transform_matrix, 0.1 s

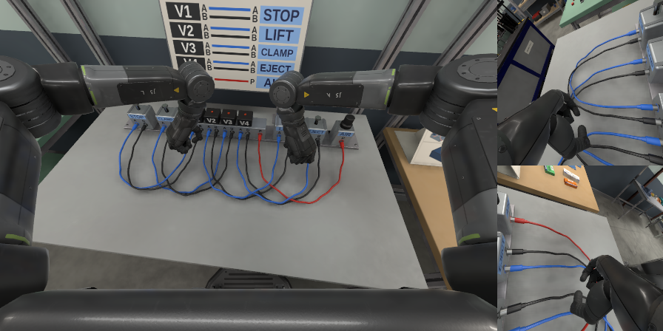R 444 -146 948, 15 14 -98, -72 -67 -21, 9, tips 18 30 106, 18 65 108, 6 43 74, -10 40 66, -22 39 59. L 473 185 963, 10 -18 -98, 46 -87 21, 10, tips 18 -30 106, 18 -65 108, 7 -43 75, -10 -40 66, -22 -40 59. Base. Head 0 54. Camera 72 0 1424, 58 0 -82, 0 -100 0
right matrix: 0.680 -0.718 0.149 0.444 -0.733 -0.665 0.142 -0.146 -0.002 -0.206 -0.979 0.948; gripper: 0.009; thumb: 0.018 0.030 0.106; index: 0.018 0.065 0.108; middle: 0.006 0.043 0.074; ring: -0.010 0.040 0.066; little: -0.022 0.039 0.059
left matrix: 0.884 0.457 0.098 0.473 0.467 -0.865 -0.182 0.185 0.001 0.207 -0.978 0.963; gripper: 0.010; thumb: 0.018 -0.030 0.106; index: 0.018 -0.065 0.108; middle: 0.007 -0.043 0.075; ring: -0.010 -0.040 0.066; little: -0.022 -0.040 0.059
base: 0.000 0.000 0.000
head: -0.001 0.944

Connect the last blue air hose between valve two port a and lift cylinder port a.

right matrix: 0.680 -0.718 0.149 0.432 -0.733 -0.665 0.142 -0.145 -0.003 -0.206 -0.979 0.955; gripper: 0.014; thumb: 0.017 0.024 0.106; index: 0.017 0.071 0.108; little: -0.021 0.039 0.058
left matrix: 0.885 0.455 0.097 0.462 0.466 -0.866 -0.183 0.187 0.001 0.207 -0.978 0.969; gripper: 0.014; thumb: 0.017 -0.023 0.106; index: 0.017 -0.070 0.108; middle: 0.006 -0.043 0.075; little: -0.021 -0.040 0.059
head: -0.003 0.943
